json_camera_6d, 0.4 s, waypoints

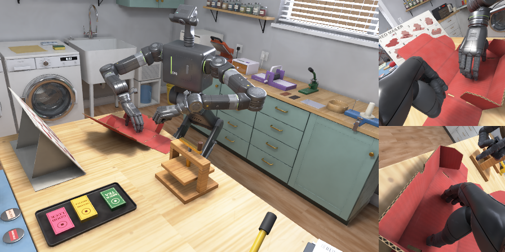R -301 5 1520, -15 92 36, 83 31 -46, 85, tips 15 -5 124, 21 96 125, 4 95 125, -12 97 122, -28 97 106. L -159 -16 1401, -48 68 55, 87 27 42, 0, tips 21 -44 80, 17 -48 125, 6 -44 74, -10 -40 66, -22 -39 59. Base. Camera 1522, 10 -88 -46
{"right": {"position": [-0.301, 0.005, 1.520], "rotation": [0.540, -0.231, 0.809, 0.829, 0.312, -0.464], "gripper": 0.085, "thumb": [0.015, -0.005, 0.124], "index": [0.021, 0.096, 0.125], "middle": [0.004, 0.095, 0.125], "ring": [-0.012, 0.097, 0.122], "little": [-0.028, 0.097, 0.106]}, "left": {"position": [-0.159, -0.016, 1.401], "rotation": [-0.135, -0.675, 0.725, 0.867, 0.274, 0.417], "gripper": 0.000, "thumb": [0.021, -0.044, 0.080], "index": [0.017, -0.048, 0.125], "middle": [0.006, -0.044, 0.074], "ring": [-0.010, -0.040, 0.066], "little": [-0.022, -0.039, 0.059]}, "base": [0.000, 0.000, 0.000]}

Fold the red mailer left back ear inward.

{"right": {"position": [-0.305, 0.017, 1.528], "rotation": [0.538, -0.237, 0.809, 0.831, 0.310, -0.462], "gripper": 0.070, "thumb": [0.015, -0.001, 0.125], "index": [0.021, 0.095, 0.125], "middle": [0.004, 0.095, 0.125], "ring": [-0.012, 0.097, 0.122], "little": [-0.027, 0.097, 0.106]}, "left": {"position": [-0.163, 0.046, 1.329], "rotation": [-0.301, -0.850, 0.431, 0.713, 0.100, 0.694], "gripper": 0.000, "thumb": [0.021, -0.044, 0.080], "index": [0.017, -0.048, 0.125], "middle": [0.006, -0.043, 0.075], "ring": [-0.010, -0.040, 0.066], "little": [-0.022, -0.039, 0.059]}, "base": [0.000, 0.000, 0.000]}
